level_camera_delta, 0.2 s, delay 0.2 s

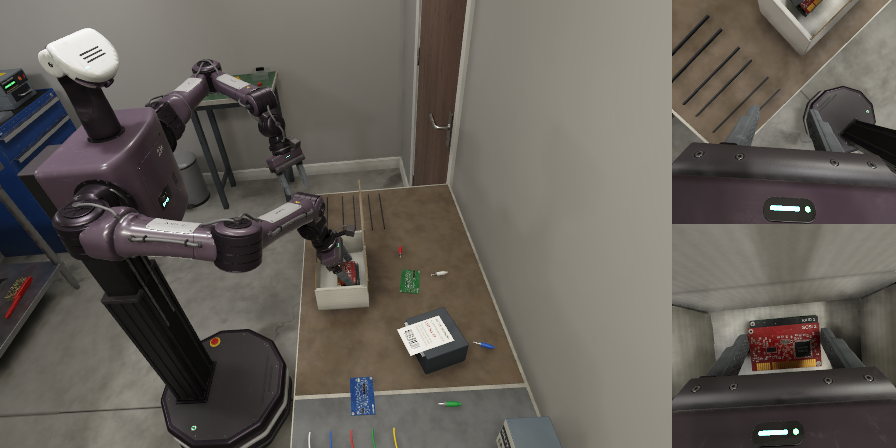R -44 892 804, 42 91 0, 1 0 -100, 89. L -196 742 1043, 25 93 -28, -75 0 -66, 60. Base. Camera 929, -6 66 75, 100 9 0

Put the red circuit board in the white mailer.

R500502499500500500513 L500500500500500500500 B500500500
